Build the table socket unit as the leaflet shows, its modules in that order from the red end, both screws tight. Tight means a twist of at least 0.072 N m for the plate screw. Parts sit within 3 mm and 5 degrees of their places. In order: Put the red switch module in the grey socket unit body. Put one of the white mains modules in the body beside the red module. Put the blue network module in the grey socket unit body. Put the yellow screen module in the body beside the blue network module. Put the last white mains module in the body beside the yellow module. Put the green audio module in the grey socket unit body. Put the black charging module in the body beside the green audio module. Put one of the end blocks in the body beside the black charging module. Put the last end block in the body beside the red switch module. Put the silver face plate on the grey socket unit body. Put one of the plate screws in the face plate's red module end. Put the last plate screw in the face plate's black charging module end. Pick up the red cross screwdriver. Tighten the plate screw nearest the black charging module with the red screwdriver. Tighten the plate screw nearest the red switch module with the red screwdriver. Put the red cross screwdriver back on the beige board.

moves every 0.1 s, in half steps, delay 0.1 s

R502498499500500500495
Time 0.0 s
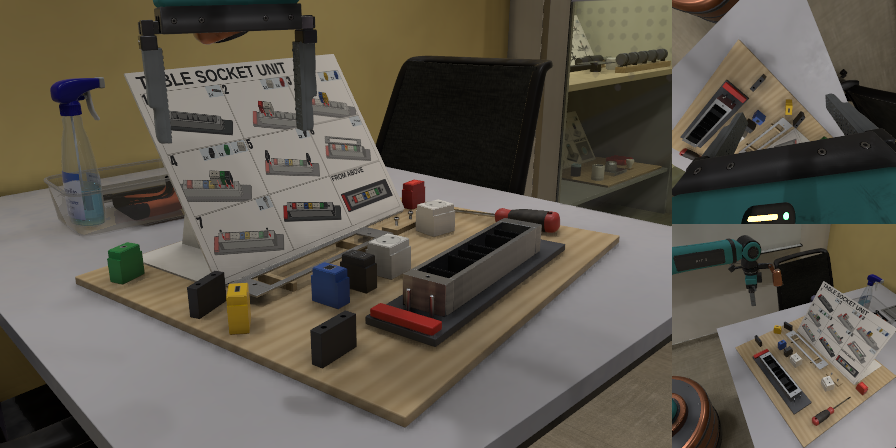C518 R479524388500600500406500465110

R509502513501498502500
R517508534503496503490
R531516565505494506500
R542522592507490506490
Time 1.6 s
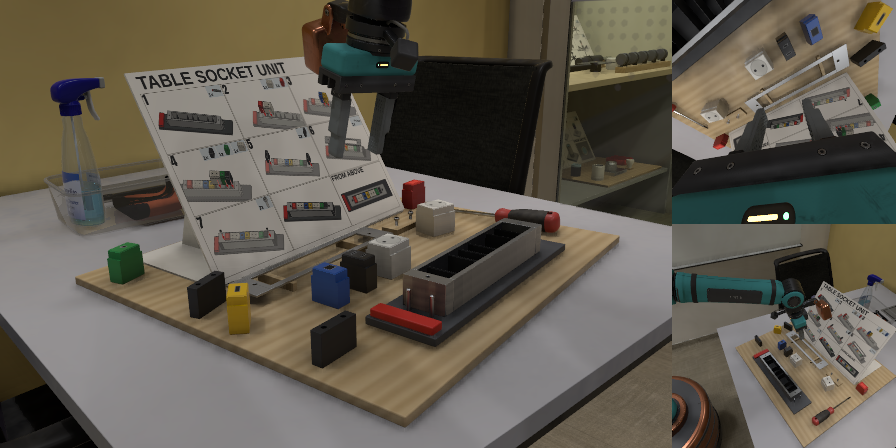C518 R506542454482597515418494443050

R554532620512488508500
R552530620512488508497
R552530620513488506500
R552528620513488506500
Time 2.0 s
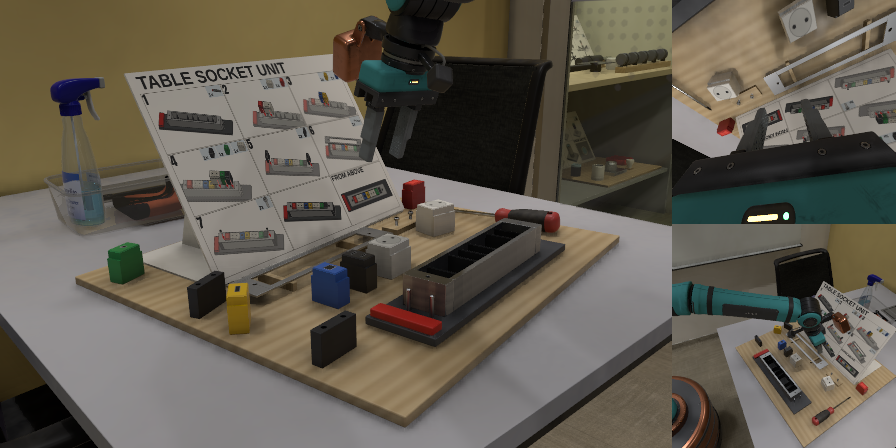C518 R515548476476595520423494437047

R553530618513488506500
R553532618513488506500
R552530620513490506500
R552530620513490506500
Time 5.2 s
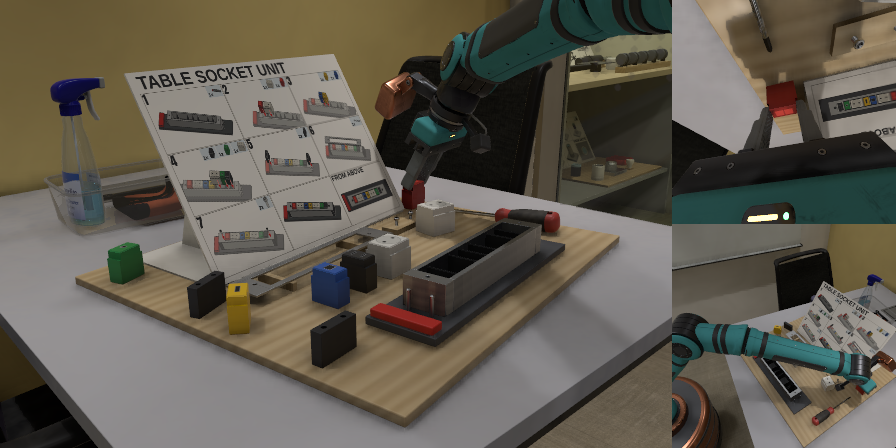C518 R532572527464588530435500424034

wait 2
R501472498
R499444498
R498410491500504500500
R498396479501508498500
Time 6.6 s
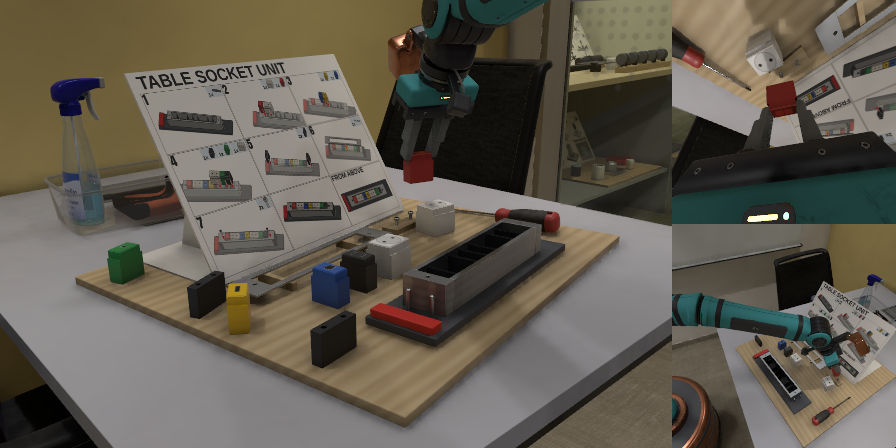C518 R530552494484590541407500464034

R496498365498554499500
R495496367500554500500
R494496365500554500500
R494498365498556499500
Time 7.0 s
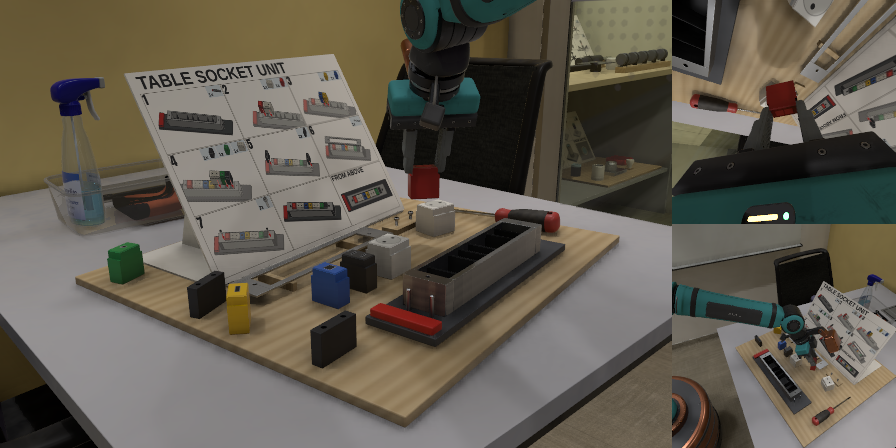C518 R529552470498590544400499496034

R494498365498556499500
R494498365498556499500
R494498365499556498500
R495498363501556498500
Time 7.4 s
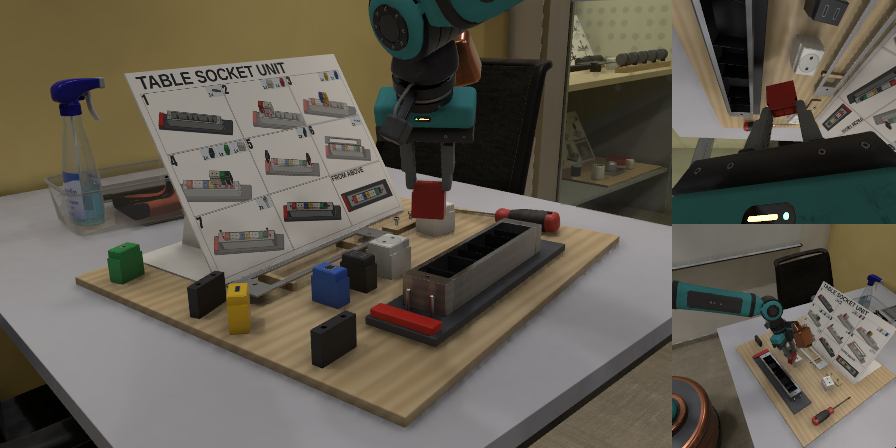C518 R528552447513590543405499530034

R495498367501554496500
R495502376503550497500
R497518412501536498500
R499534448501520498500
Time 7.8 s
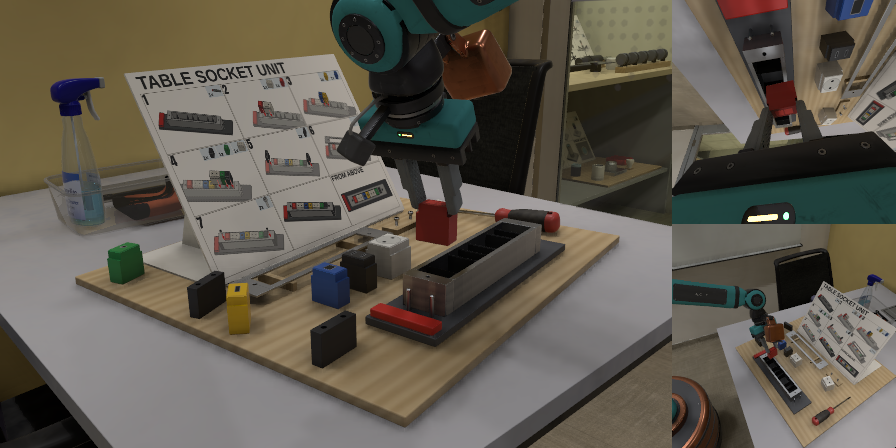C518 R527552426526588539417499556034

R499532481498508499500
hold
hold
hold
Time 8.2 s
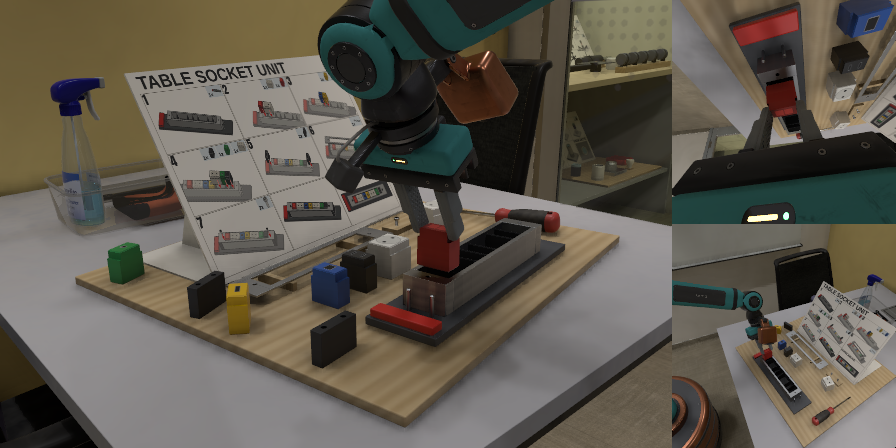C518 R527557420530588536423500564034

hold
hold
R502498499
R504498499
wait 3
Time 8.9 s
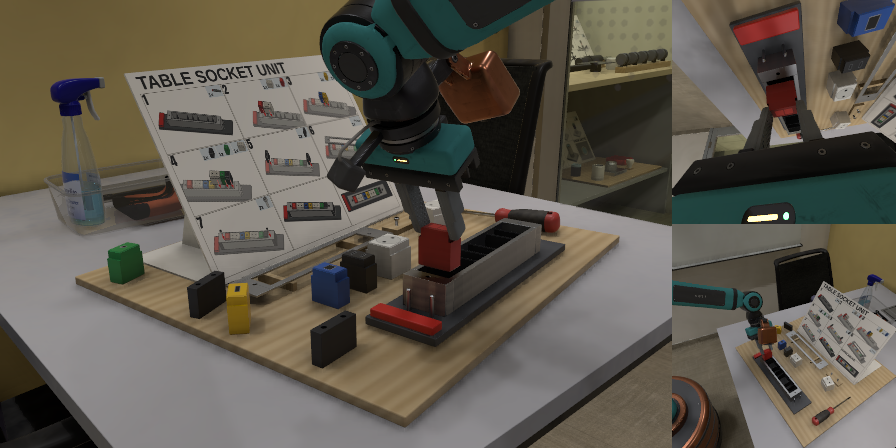C518 R527557420530588536423500564034

R502506501
R502512501
R502518501
R500518500
R501512498
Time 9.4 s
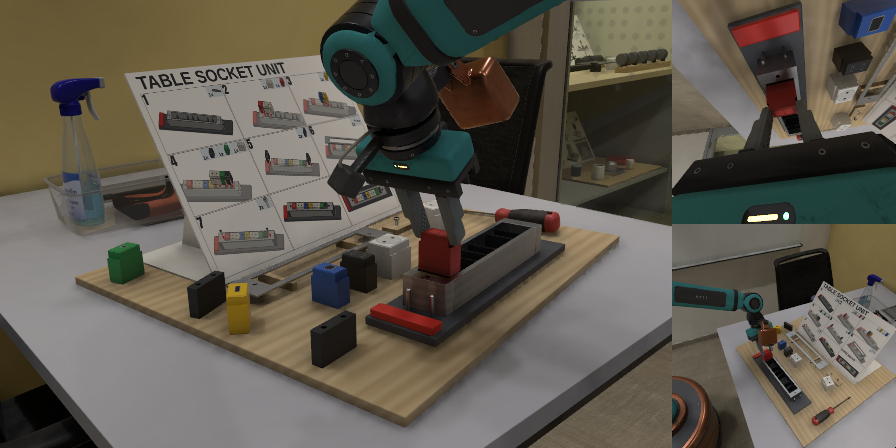C518 R527559420530588536423500564034

hold
hold
hold
hold
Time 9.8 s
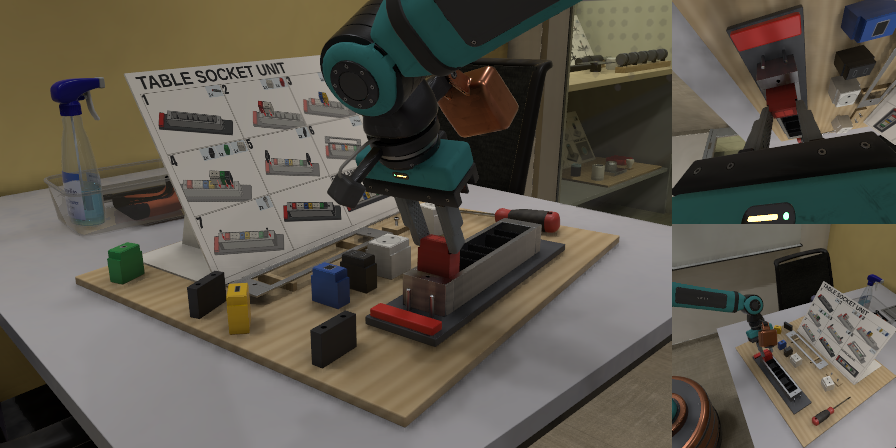C518 R527561420530588536423500564034

R502512499
R502526499
R502536501
R502534501500500500515
R502522499500500500511
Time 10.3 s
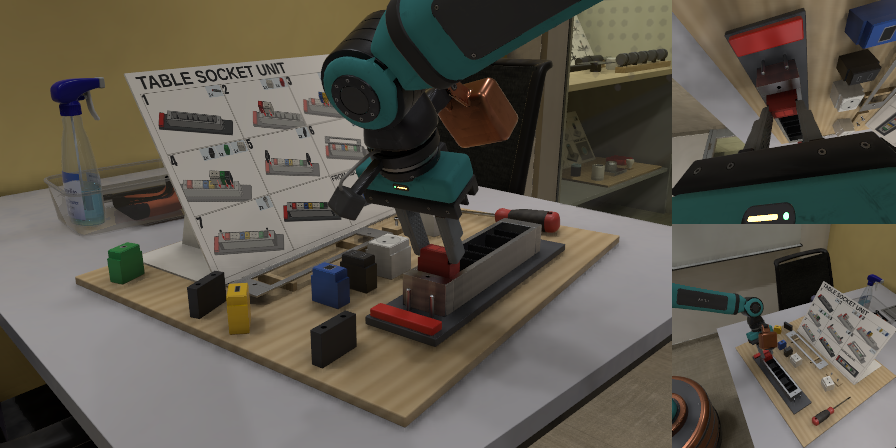C518 R527565420530588536423500564034

hold
hold
hold
hold
R500478500
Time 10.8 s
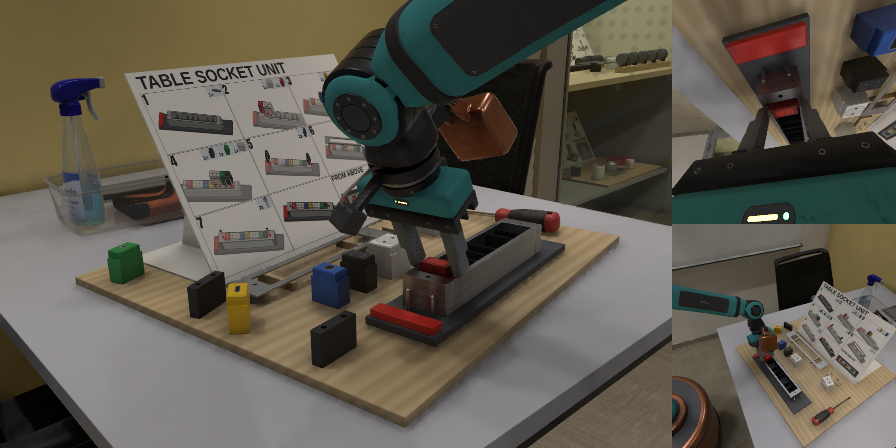C518 R527568420530588536423500564045

R498458506
R487452531499500502504
R472464560497500503500
R457482589494500505500
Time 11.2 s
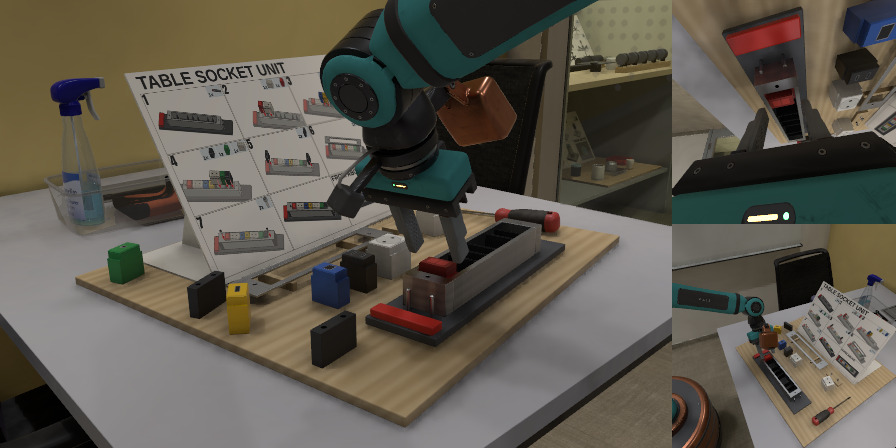C518 R527564421530588536423500564046

R452494600493500504500
R453498601494500505500
R456502593494500505500
R470506574496500505503
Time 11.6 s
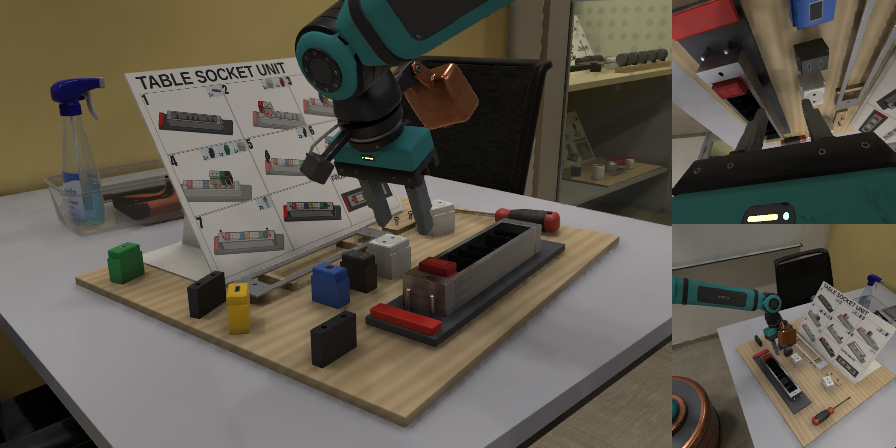C518 R518561438527591532423501564049

R485514552
R498510527501500502496
hold
R502498501
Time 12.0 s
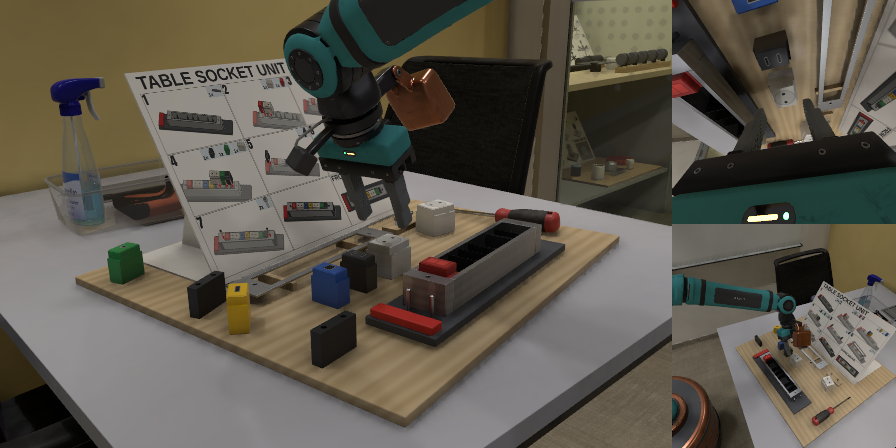C518 R514563449526592530423500564048

hold
hold
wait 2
R507516506
R511532512
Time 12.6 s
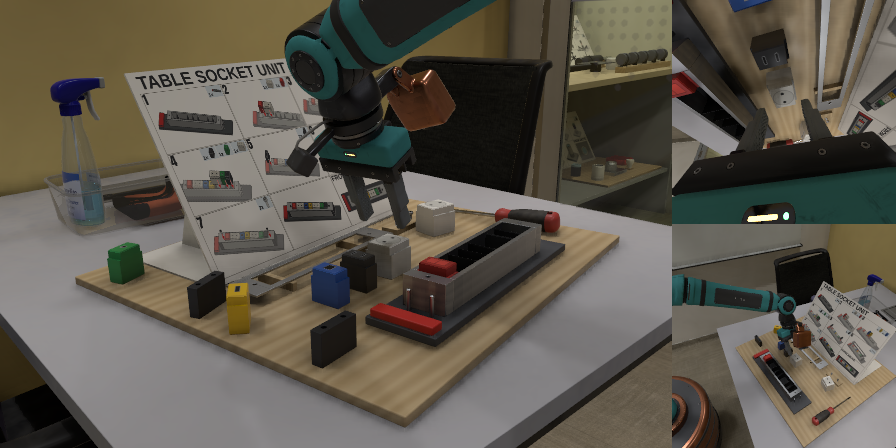C518 R514563449525592531423500564047

R511546514
R508542509
R506528502500500500500
R504512499
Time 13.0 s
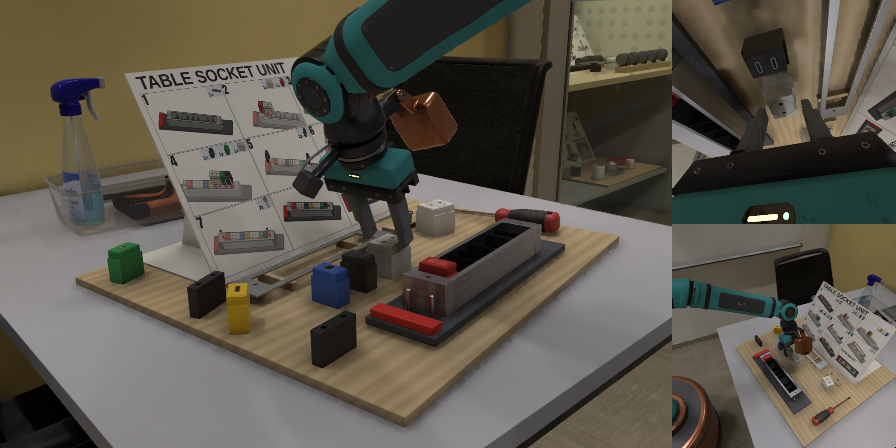C518 R516571452525592531423500564047

hold
R502496499500500500460
R501496498500500500460
R501498498500500500460
R500498500
hold
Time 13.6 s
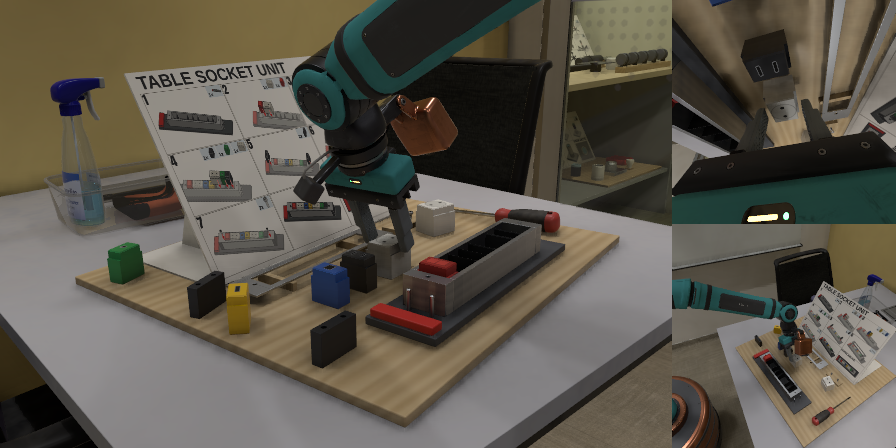C518 R516572451526592531423500564047

R502496499500500500460
R502496499500500500490
R502496499500500500490
R502498499500500500490
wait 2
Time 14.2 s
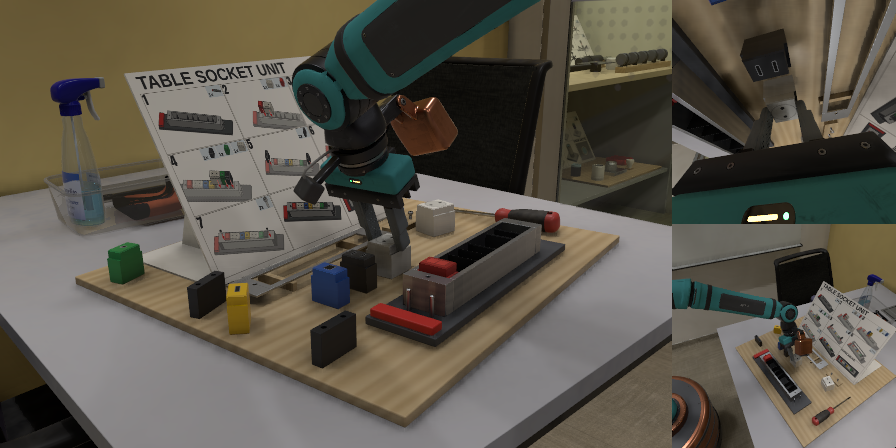C518 R516572452526592531423500564034

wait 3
R500476500
R500452500
R502420499
R507406492
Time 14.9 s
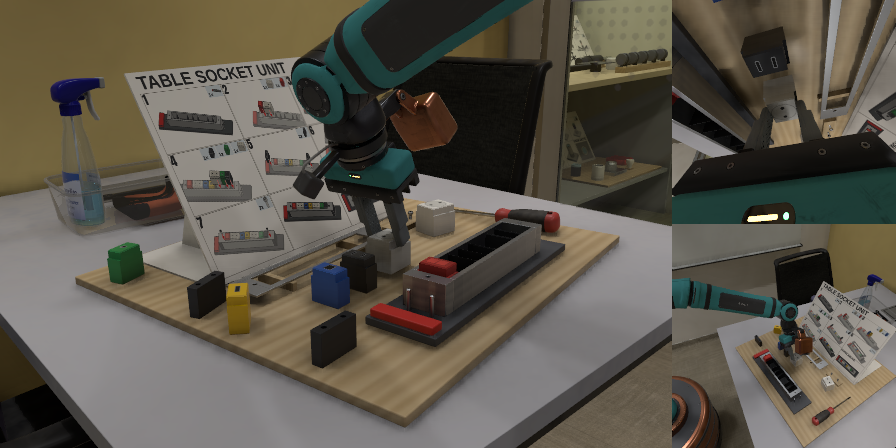C518 R516569452526592531423500564034

R522410467
R540432441
R558460417
R567482407
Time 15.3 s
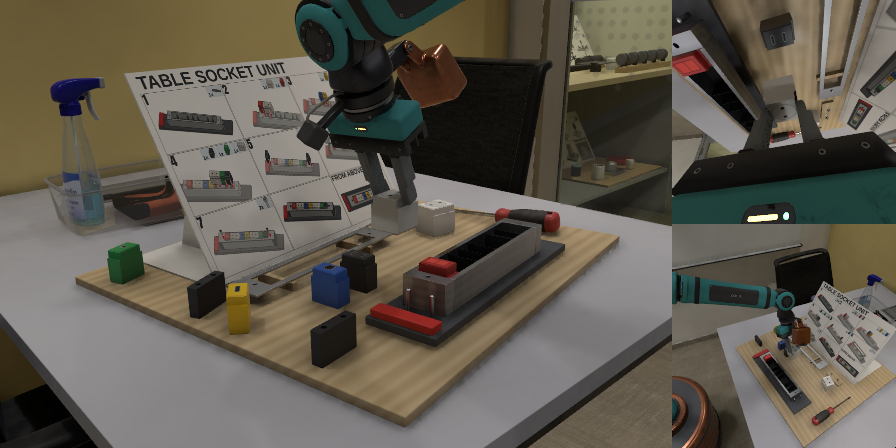C518 R519554447526592531423500564034

R568498405
R561506412498498499500
R541522437
R522532467
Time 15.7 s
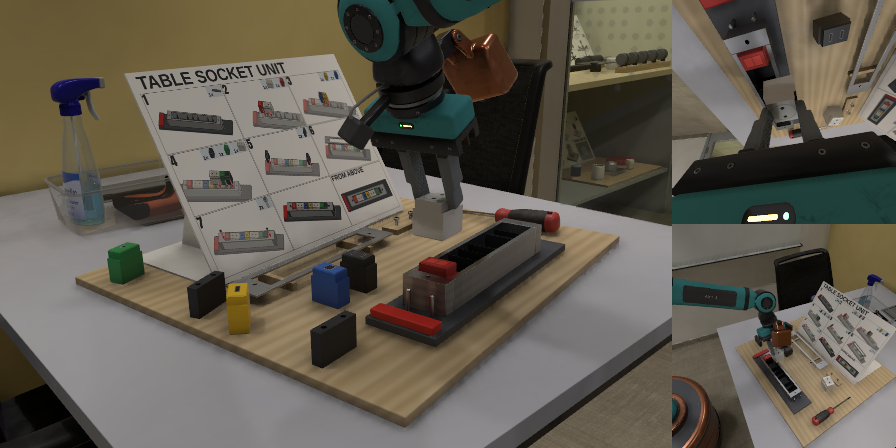C518 R530553431525592531423500563034

R507530490
hold
hold
hold
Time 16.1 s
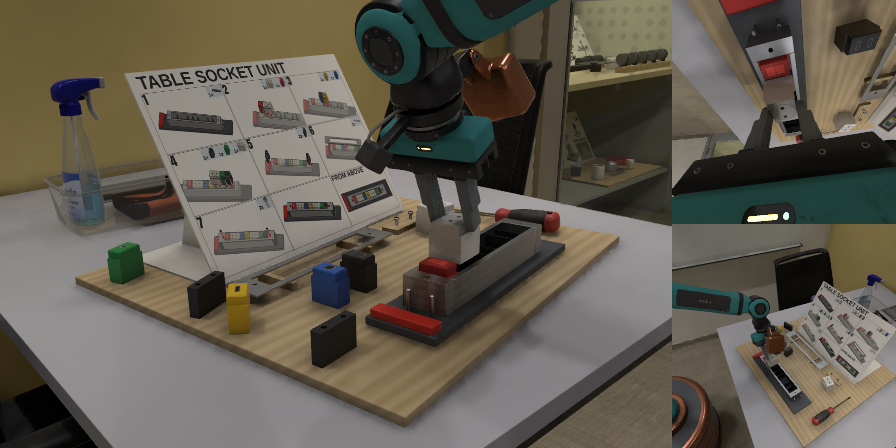C518 R533558427526592530422501563034

hold
R500504500
R500512500
R501518498
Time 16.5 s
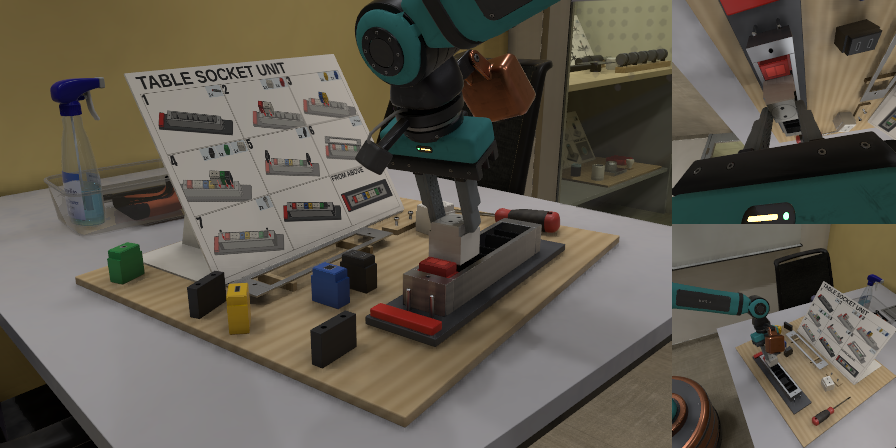C518 R533558427525592531422501563034

R502518499
hold
R502504499
R501500498
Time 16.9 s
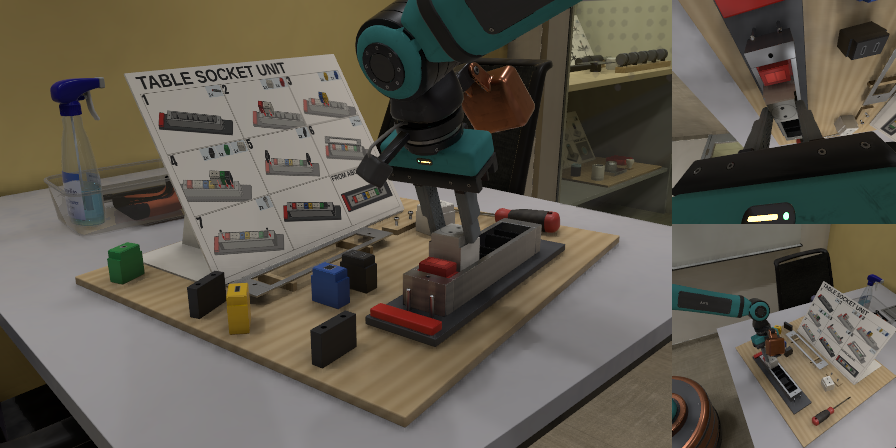C518 R533561427526592531422501563034

hold
hold
R501512498
R501526498
R501536498
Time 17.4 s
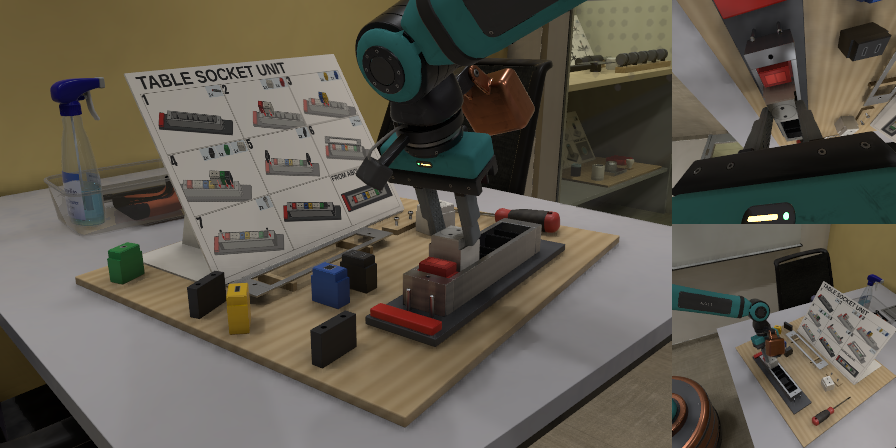C518 R533563427526592531422501563034

R501532498500500500514
R501520498500500500511
hold
hold
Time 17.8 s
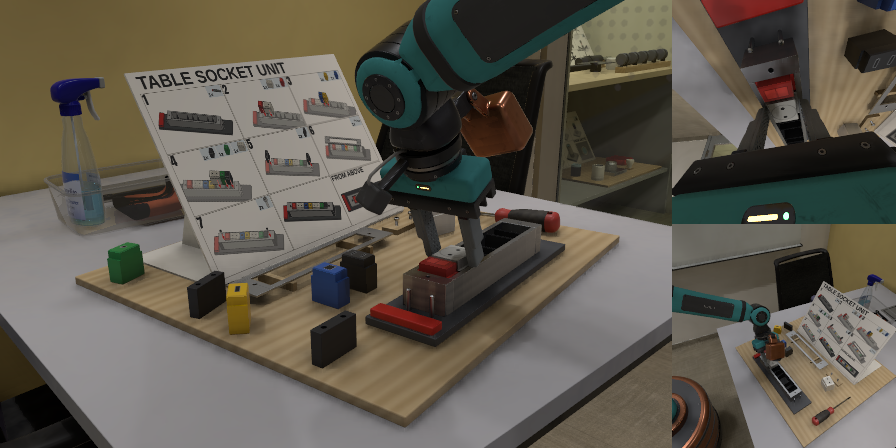C518 R533568427526592531422501563045

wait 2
R499476498
R490454497500500500505
R455450497
R414466495499500502497
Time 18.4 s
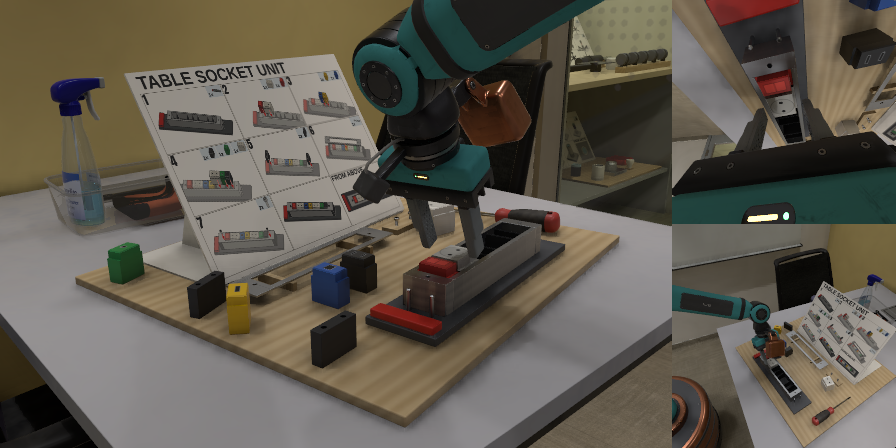C518 R532564427526592531422501563050

R380486496
R370496495
R371500493
R379502493499498502500
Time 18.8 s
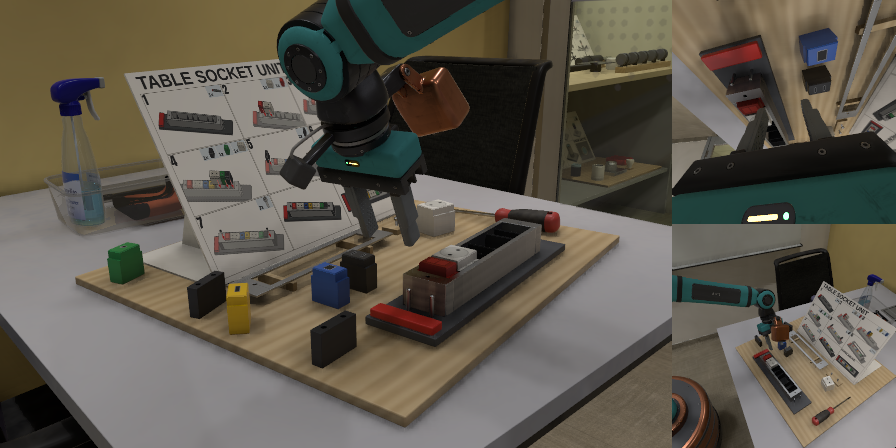C518 R512561426525592531422501563047

R407508498
R439514501
R472512504
hold
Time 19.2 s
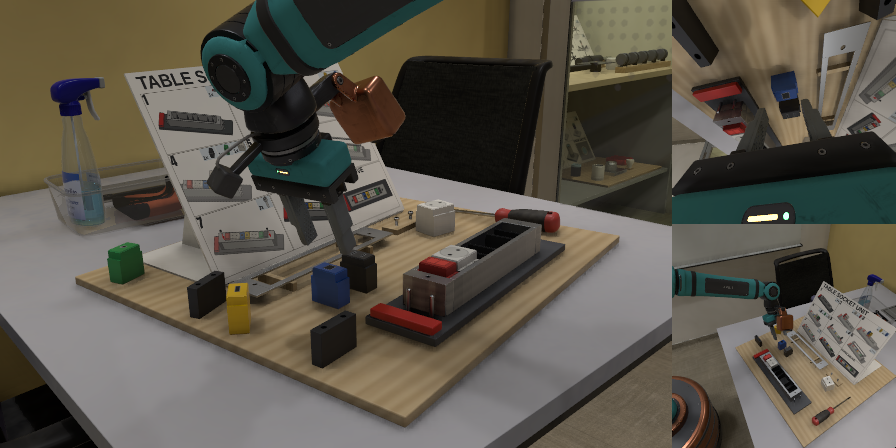C518 R496563426525592531422500562047

hold
hold
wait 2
R509514505500502500500
R514530510500504500500
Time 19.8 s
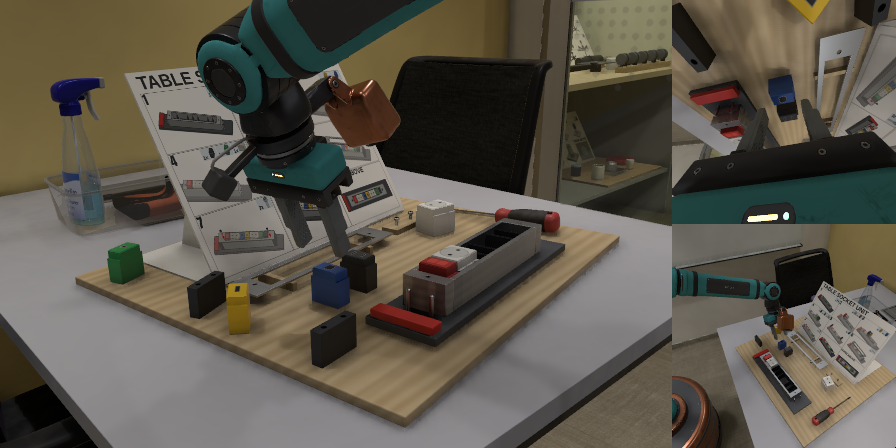C518 R495564426524592531422500562047

R514544510
R509542505
R504526501
hold
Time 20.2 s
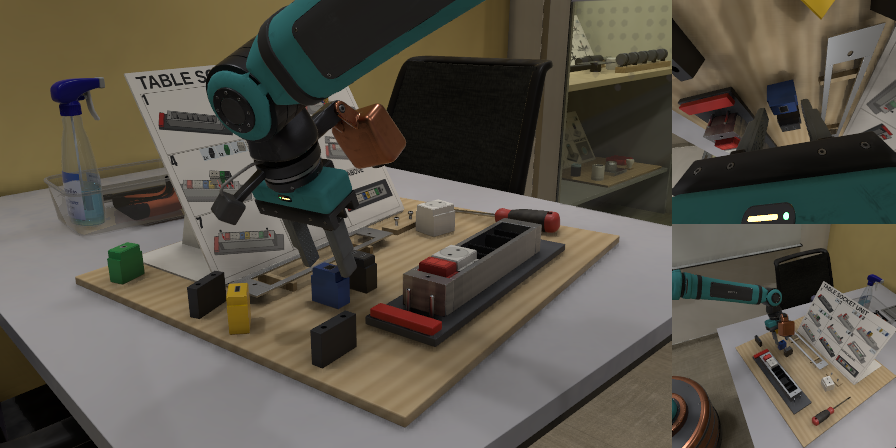C518 R497571428525592530423500564047

R502500499
R502498499499500502460
R502498499499500502460
R502496499500500500463
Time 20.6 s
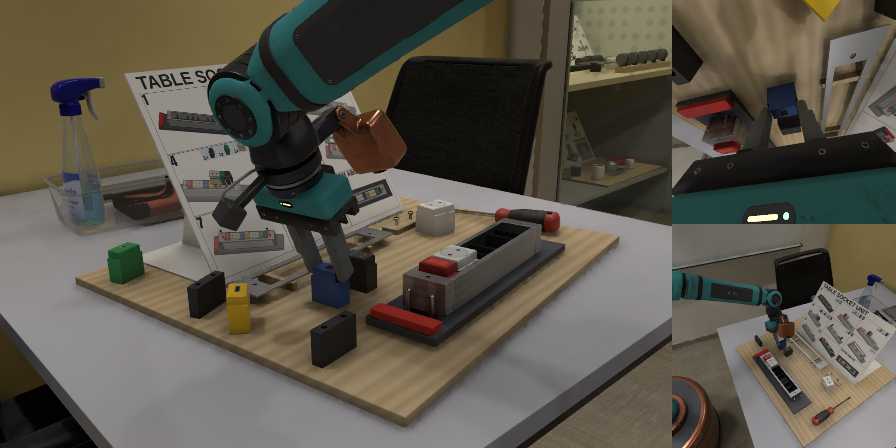C518 R497572428525592530423500564034

hold
hold
hold
R502476501
R502452501
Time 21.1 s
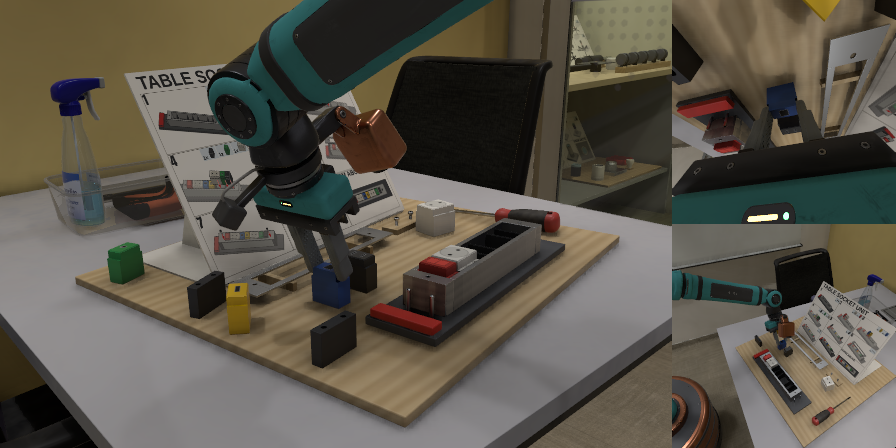C518 R497572428525592530423500564034

R506420500
R515404500
R543412504
R574434509
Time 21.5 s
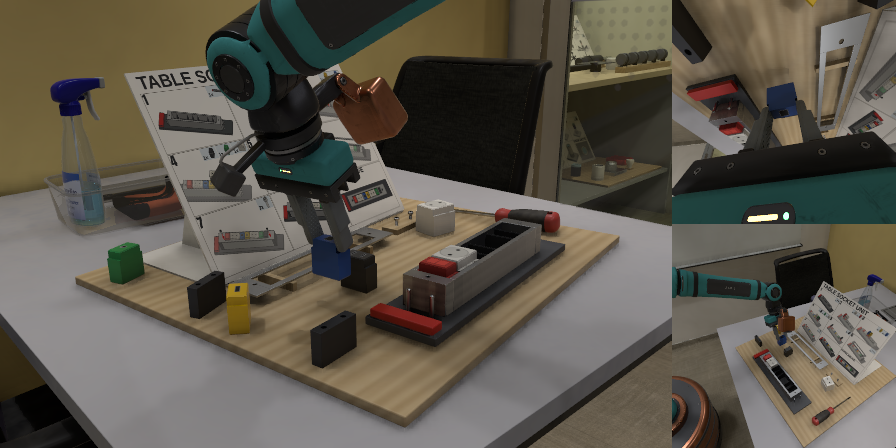C518 R497563428525592530423500564034

R604462514
R619484514
R623494515
R623498515
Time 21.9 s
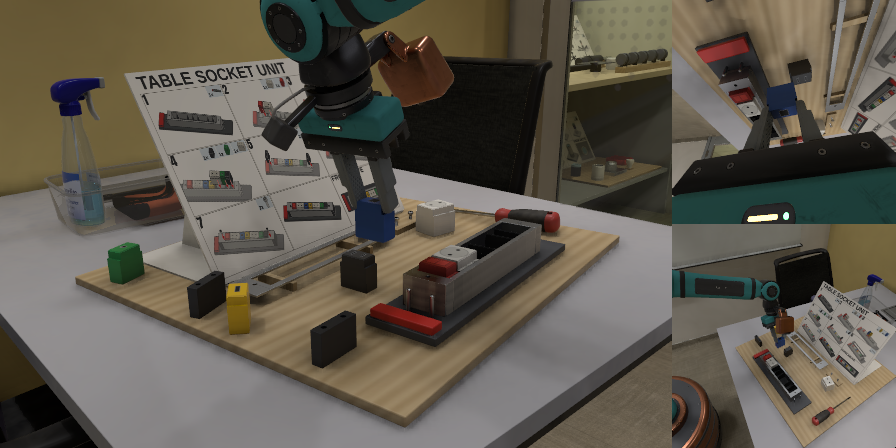C518 R513552430525592530423500564034

R621498515
R611504512
R579518509
R541532504
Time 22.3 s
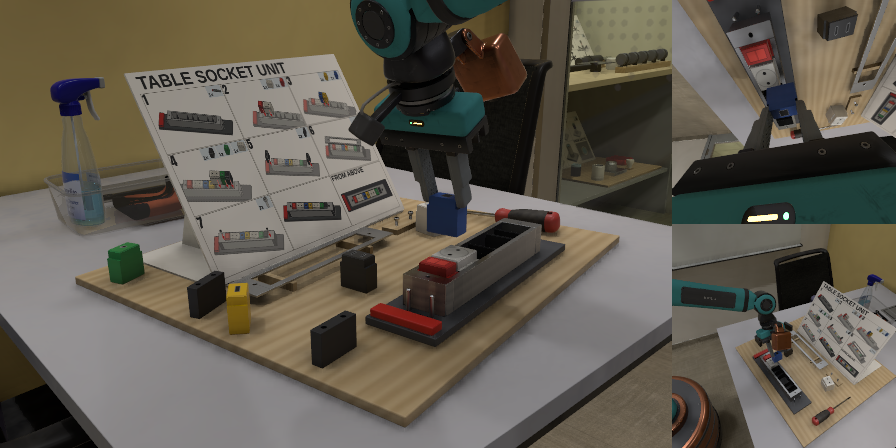C518 R534553433524592530423500564034

R513528500
hold
hold
hold
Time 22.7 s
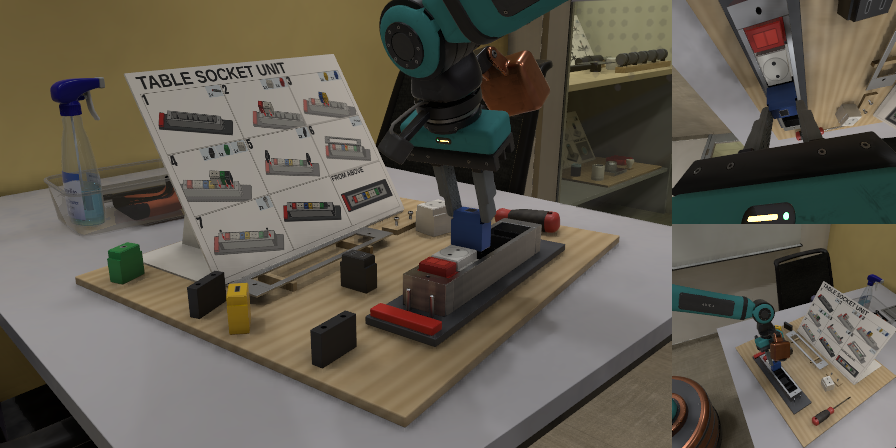C518 R539558434525592530423500564034

R502498499
hold
hold
R499506498500498500500
R496512499
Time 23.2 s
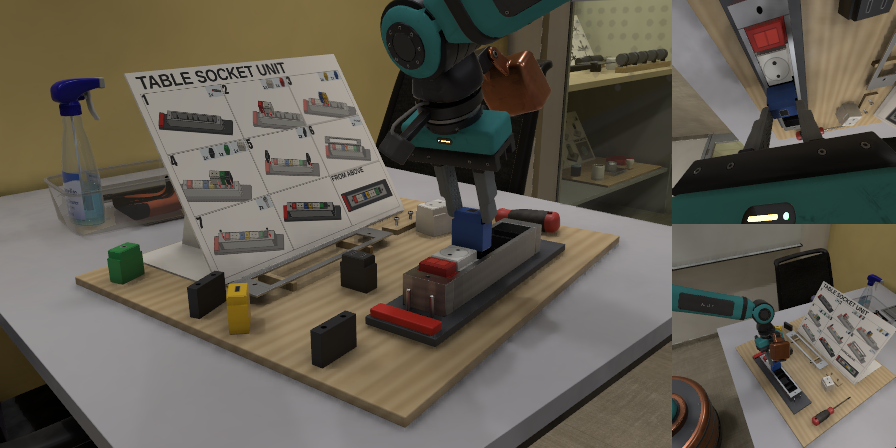C518 R539558434525592530423500564034

R496518499
R498518499
R501512498
hold
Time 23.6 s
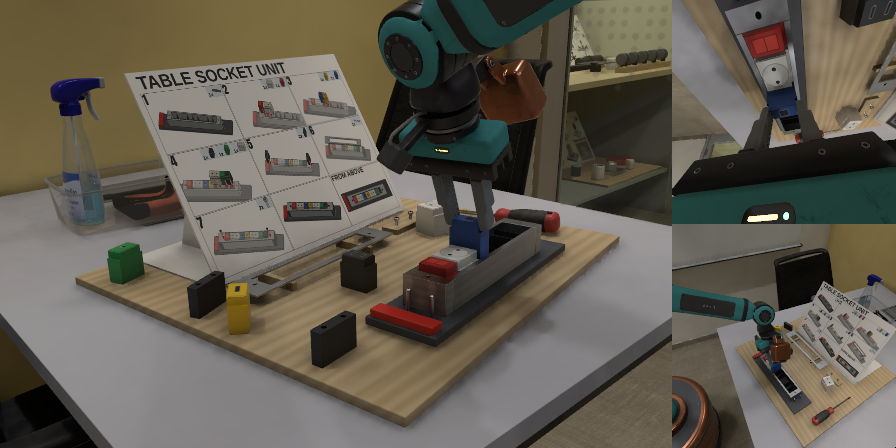C518 R538561434525592530422501563034

hold
hold
R501512498
R501526498
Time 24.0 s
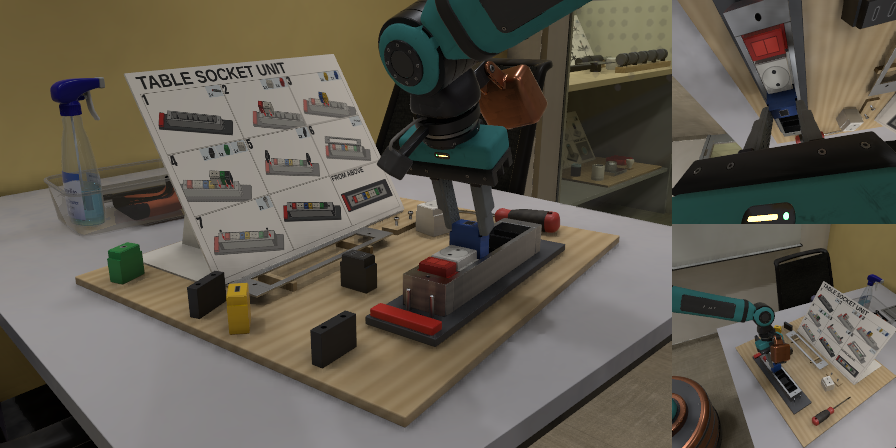C518 R538561434525592530422500563034

R501536498
R501534498500500500515
R501522498500500500511
hold
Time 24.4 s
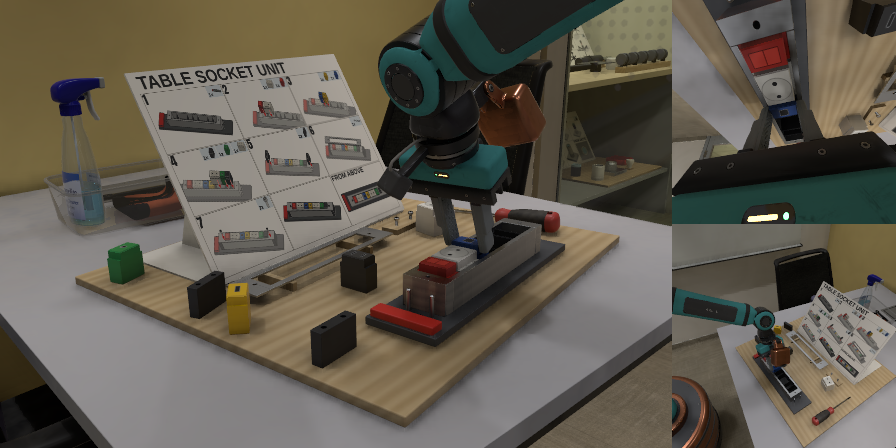C518 R538567434525592530422500563035

hold
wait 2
R499476498500498500500
R493454496498492501500
R474450490489472501500
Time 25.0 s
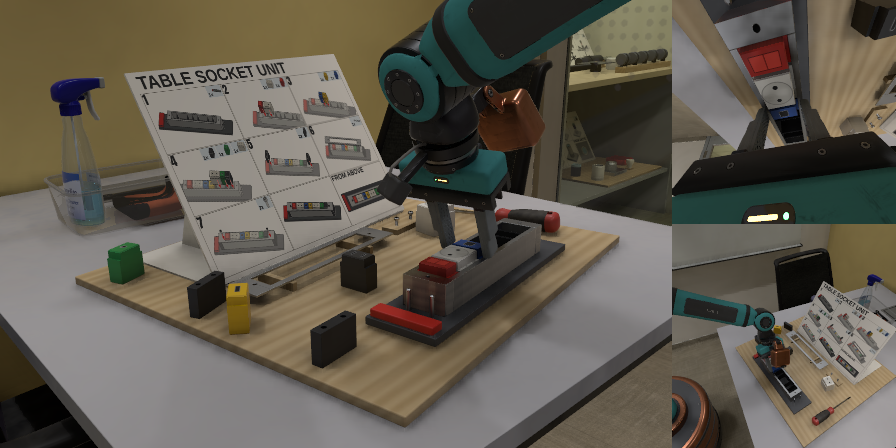C518 R538568434525592530422501563045

R453468484481450501504
R437486481477434500500
R432496478477428501500
R430498475479428502497
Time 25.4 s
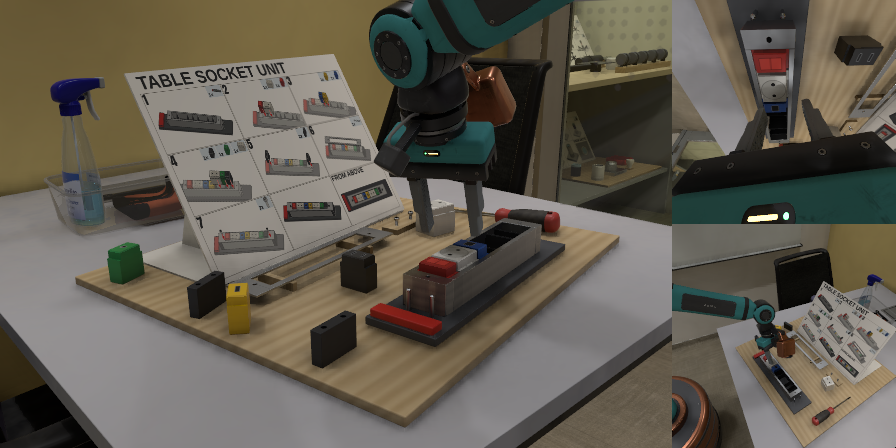C518 R531561432518595527409505541049

R430500477482428505500
R432500478484426506500
R432500478485426508500
R432500476487426509500
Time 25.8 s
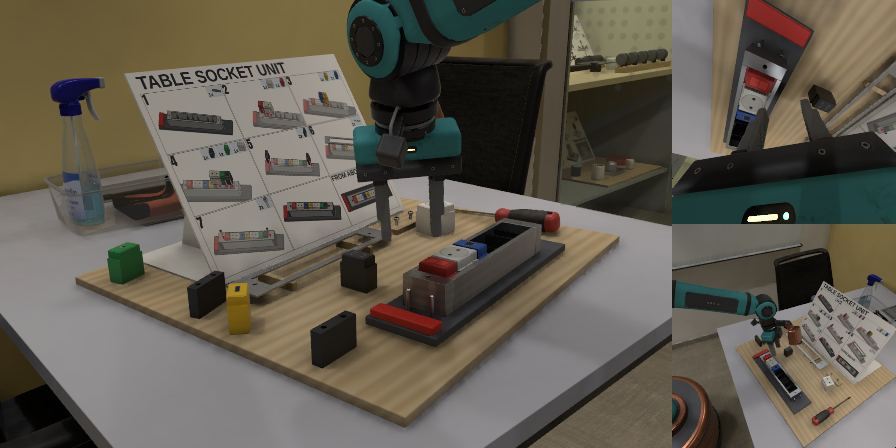C518 R519561428506598520400507497046

R430498477491426510500
R432498478492424512500
R432498478496424513500
R432498478498426514500
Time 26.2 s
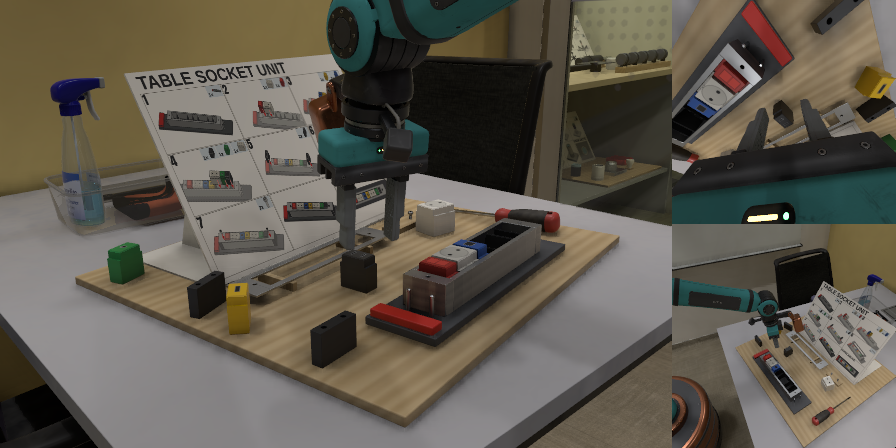C518 R508562425495599514409502458046

R430498477500426515500
R430498477501426517500
R432498478503426518500
R432496478507428519500
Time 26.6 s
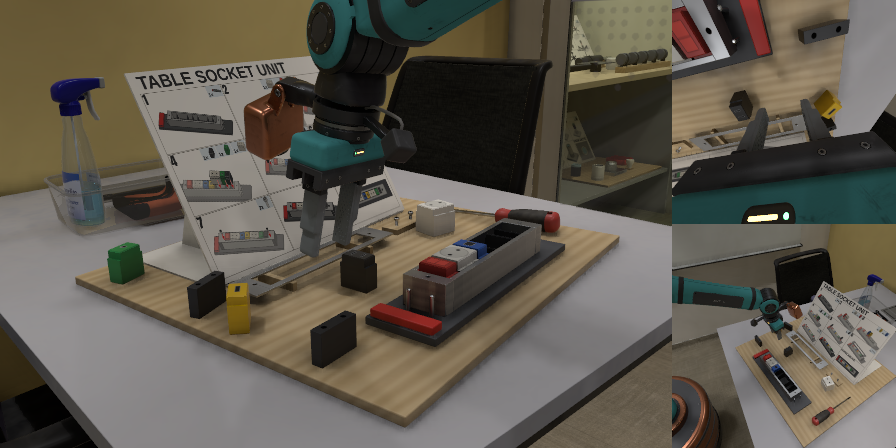C518 R494562420481598507443494418046

R432496476509428519500
R432498476510430522500
R435500479510434522500
R446506484509448517500
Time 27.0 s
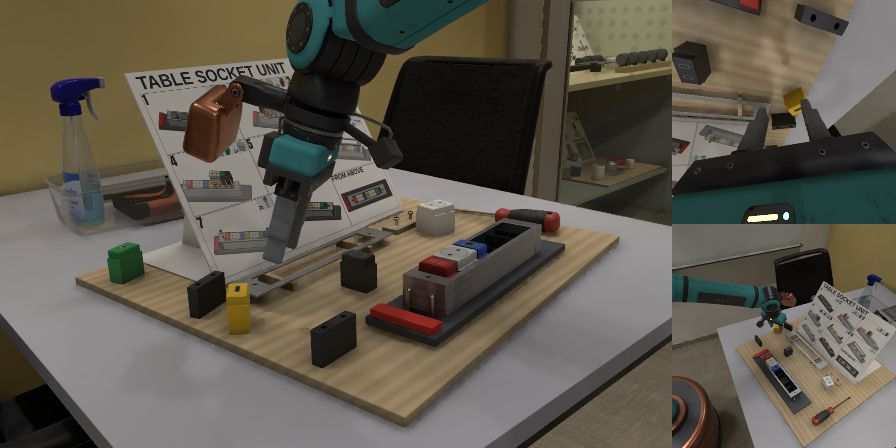C518 R482562416469595500485495401046

R458510488509464513500
R476510491504482507500
hold
R501500498499498502500
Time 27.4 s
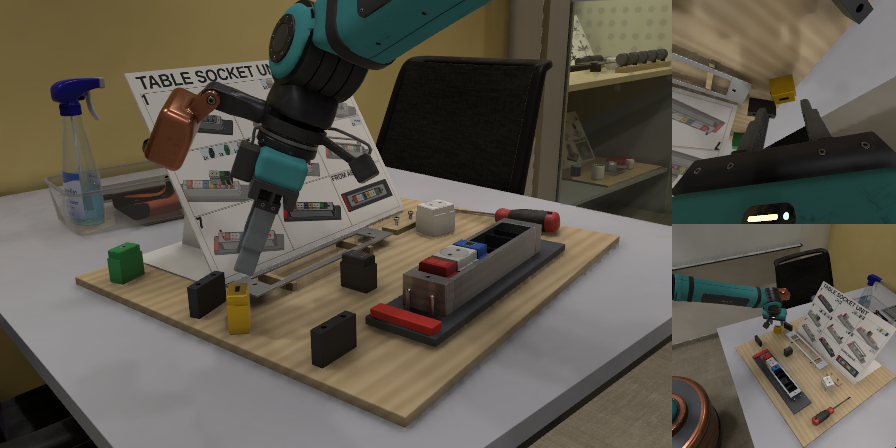C518 R473563414461592496511500401046

hold
hold
R494514498500504500500
R488532499500506500500
